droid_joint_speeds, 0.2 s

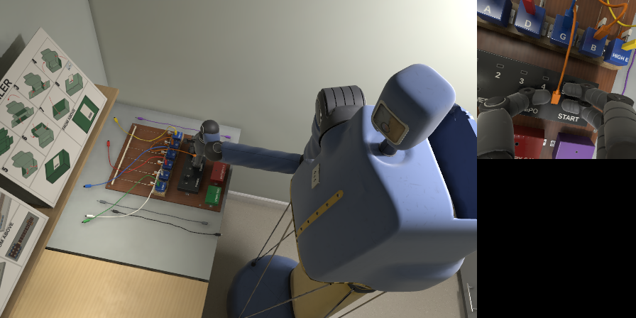R joints -12 14 8 117 72 -99 15, 488 -512 52, 22 -12 -97, 0 -99 12, 19, tips 0 -21 159, 15 20 160, -15 20 160. Torso joints 933. Base. Camera 511 478 1557, -13 -54 -83, -99 5 12

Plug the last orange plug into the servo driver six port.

[0.18, -0.61, 0.59, 0.02, 0.12, 0.18, -0.96, 0.88, 0.000, 0.000, 0.000, 0.000, 0.000, 0.000, 0.000, 0.000, 0.000, 0.000, 0.000, 0.000, 0.00]
